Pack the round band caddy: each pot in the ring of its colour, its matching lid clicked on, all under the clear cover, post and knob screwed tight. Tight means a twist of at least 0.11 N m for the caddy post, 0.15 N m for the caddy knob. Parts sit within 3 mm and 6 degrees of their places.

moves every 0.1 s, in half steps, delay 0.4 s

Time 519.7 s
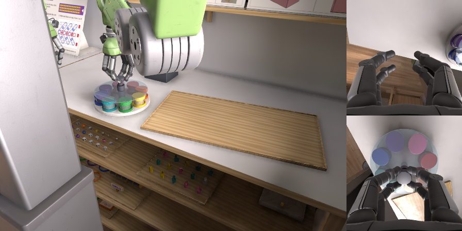C531 R451593465500600500577500564012t519486645i518514645m482514645r482486645e479536393 L382585482500600500595500470040t518528647i518472647m482472646r482528647e407544412

R500502497500604500500
R500502497500604500500
R500502497499602498500
R500502497499602498500
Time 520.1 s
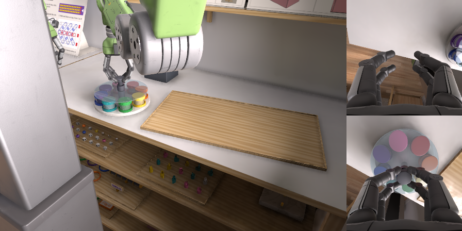C531 R451593465499600500600501494011t519487645i518514645m482514645r482487645e479539394 L382585482500600500595500470040t518528647i518472647m482472646r482528647e407544412

R500502497500604500500
R500502497500604500500
R502502496500602500500
R500502497500602500500
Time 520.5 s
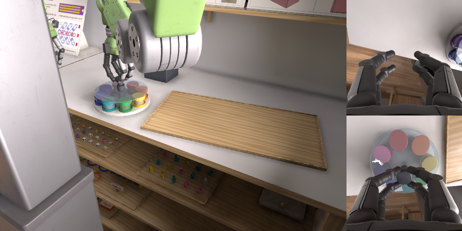C531 R451593465500600500567500426011t519487645i518514645m482514645r482487645e478541394 L382585482500600500595500470040t518528647i518472647m482472646r482528647e407544412

R500502497500604500500
R502502496500604500500
R500502497500604500500
R500502497500604500500
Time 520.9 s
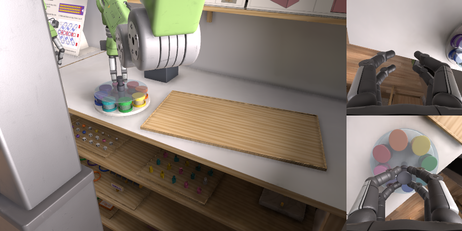C531 R451594465500600500496500400011t519487645i518514645m482514645r482487645e478544394 L382585482500600500595500470040t518528647i518472647m482472646r482528647e407544412

R502502496500602500500
R500502497500602500500
R502502499500604500500
R502502496498602501500
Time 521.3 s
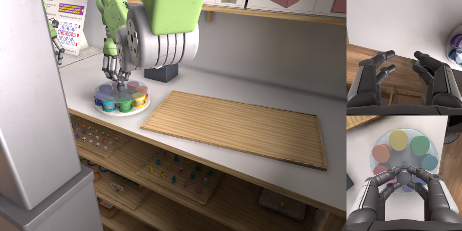C531 R451594465500600500426500433011t519487645i518514645m482514645r482487645e478546395 L382585482500600500595500470040t518528647i518472647m482472646r482528647e407544412

R502502496498602501500
R500502497500604500500
R500502497500604500500
R502502496500602500500
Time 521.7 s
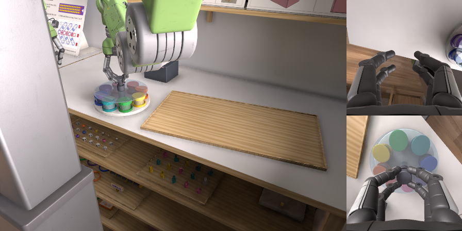C531 R451594465500600500400500503011t519487645i518513645m482513645r482487645e478548395 L382585482500600500595500470040t518528647i518472647m482472646r482528647e407544412

R500502497500602500500
R500502497500602500500
R502500496500602500500
R500500497500602500500
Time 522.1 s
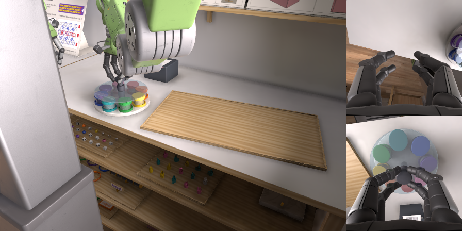C531 R451594465500600500432500573011t519487645i518514645m482513645r482487645e478549395 L382585482500600500595500470040t518528647i518472647m482472646r482528647e407544412

R500502497500590500500
R502500496500570500500
R500500497500540500500
hold
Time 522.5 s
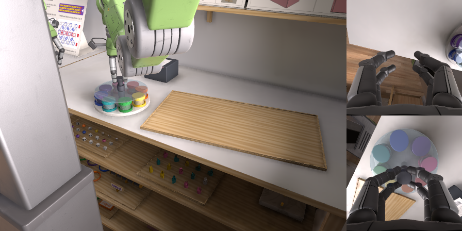C531 R451594465500600500502500600011t519487645i518513645m482513645r482487645e478550396 L382585482500600500595500470040t518528647i518472647m482472646r482528647e407544412

hold
hold
Rt500504499i500494498m500494498r500506498
Rt500499500i500499500m500499500r500501500
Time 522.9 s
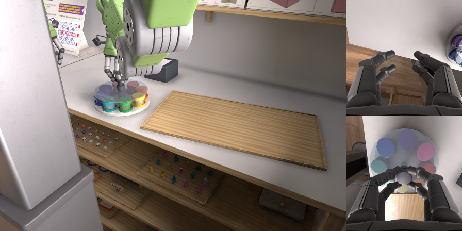C531 R451594465500600500535500594011t519487645i518513645m482513645r482487645e478550396 L382585482500600500595500470040t518528647i518472647m482472646r482528647e407544412

R500498497500498500500i500501500m500501500r500499500
R500500497500494500500t500499500i500502500m500502500r500499500
R500500497501492502500t500498500i500502500m500502500r500498500
R502498496501488502500t500497500i500503500m500503500r500498500
R500498497500466500500t499493501i500507501m500507501r500493501
R502498499500440500500t499493501i500508501m500509501r500492501
R500498497500416500500m500506501r500494501
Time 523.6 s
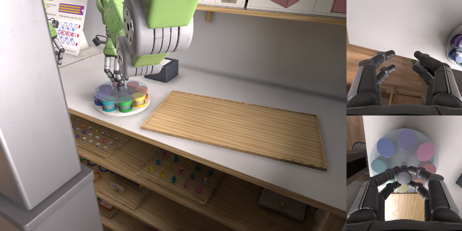C531 R451594465500600500533500595014t519485645i518515645m482515645r482485646e478550396 L382585482500600500595500470040t518528647i518472647m482472646r482528647e407544412

R502500496500400500500i500502500
R500498497500392500500
R500498497500392500500
R500498497500392500500
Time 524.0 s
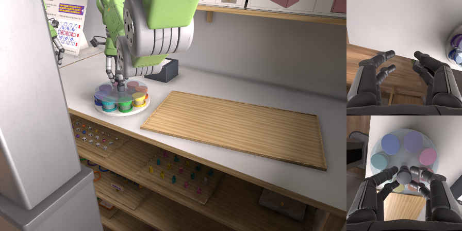C531 R451594465500600500499500600029t518478646i518522646m482522646r482478646e478549396 L382585482500600500595500470040t518528647i518472647m482472646r482528647e407544412

R500500497500392500500i500500501
R500498497500390500500
R500498497501390502500
R502498496500392500500
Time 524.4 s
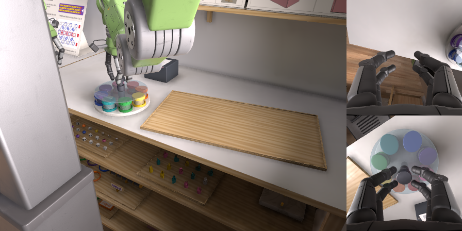C531 R451594465500600499427500568031t518477646i518523646m482524646r482477647e478548395 L382585482500600500595500470040t518528647i518472647m482472646r482528647e407544412

R502498499502392499500
R500498497500392500500
R500500497500390500500
R502498499500390500500
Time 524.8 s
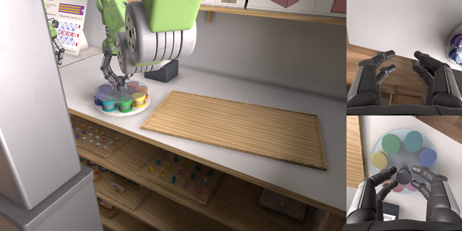C531 R451594465500600500400500491031t518477646i518524647m482524646r482477647e478547395 L382585482500600500595500470040t518528647i518472647m482472646r482528647e407544412

R502498496500392500500
R502498496501392502500
R500498497500392500500
R500498497500392500500
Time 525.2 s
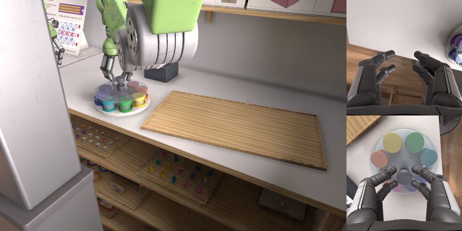C531 R451594466500600500440500420031t518477646i518524647m482524646r482477647e478545395 L382585482500600500595500470040t518528647i518472647m482472646r482528647e407544412

R500498497501390502500
R500498497501390502500
R500498497502392499500
R500500497502392499500
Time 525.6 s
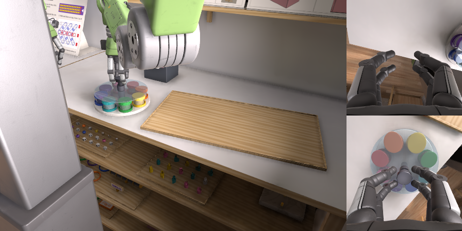C531 R451594465500600500518500402031t518477646i518524647m482524646r482477647e478543394 L382585482500600500595500470040t518528647i518472647m482472646r482528647e407544412

R500498497500390500500
R502498496500392500500
R500498497500392500500
R500498497500392500500
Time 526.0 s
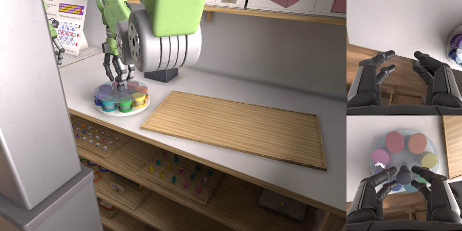C531 R451594465500600500585500447031t518477646i518524647m482524646r482477647e479540394 L382585482500600500595500470040t518528647i518472647m482472646r482528647e407544412

R502498499501394502500
R502498496500408500500
R500498497500428500500
R500498497500460500500
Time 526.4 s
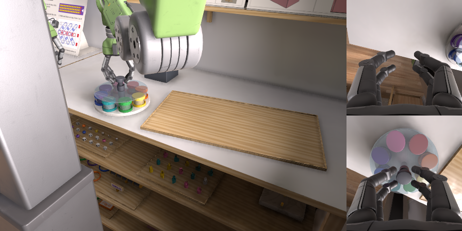C531 R451594465500600500596500527031t518477646i518524647m482524646r482477647e479537394 L382585482500600500595500470040t518528647i518472647m482472646r482528647e407544412

R500498497500486500500
hold
hold
Rt500502501i500496500m500498501r500503500
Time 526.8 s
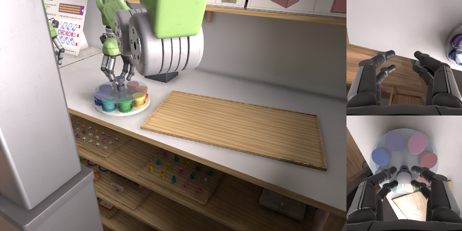C531 R451594465500600500562500578031t518477646i518524647m482524646r482477647e479535393 L382585482500600500595500470040t518528647i518472647m482472646r482528647e407544412

Rt500508501i500491500m500492501r500509500
Rt500506500i500494500m500494500r500506500
Rt500505498i500492498m500492498r500508498
Rt500509496i500486495m500487495r500514495
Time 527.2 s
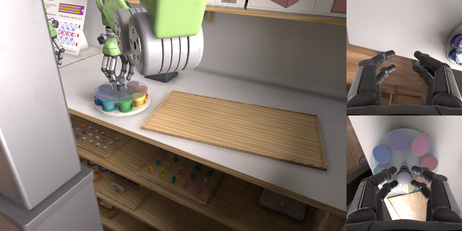C531 R451594465500600500560500580030t518477647i518523647m482523646r482477647e479535393 L382585482500600500595500470040t518528647i518472647m482472646r482528647e407544412

Rt500509497i500486495m500488496
hold
R500498497
R500502497500506500500
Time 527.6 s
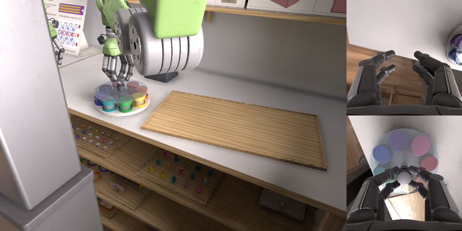C531 R451594465500600500560500580015t518485646i518515646m482515646r482485646e479535393 L382585482500600500595500470040t518528647i518472647m482472646r482528647e407544412

R500502497500530500500
R500502497500558500500m500490496r500511496
R500502497500580500500t500507497i500486494m500488495r500512495
R502500496500594500500t500509497i500485494m500487495r500514495
R500500497500602500500t500509496i500484493m500486494r500515494e500506500 Le498502501
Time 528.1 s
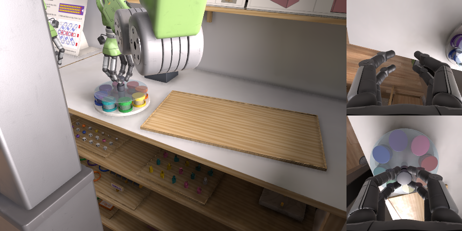C531 R451594465500600500564500577012t519486646i518514646m482514646r482486646e479536394 L382585482500600500595500470040t518528647i518472647m482472646r482528647e407544412

R500500497500604500500m500487495
R500500497500602500500
R500500497500602500500
R500500497502600499500
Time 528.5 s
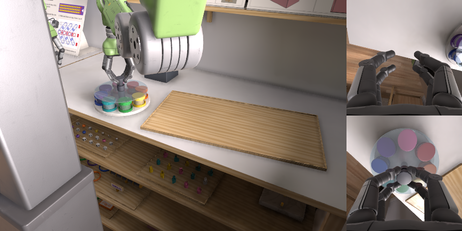C531 R451594465500600500597500525011t519486646i518514646m482514645r482486646e479538394 L382585482500600500595500470040t518528647i518472647m482472646r482528647e407544412

R500500497502600499500
R500500497500602500500
R502500499500602500500
R502500499500602500500
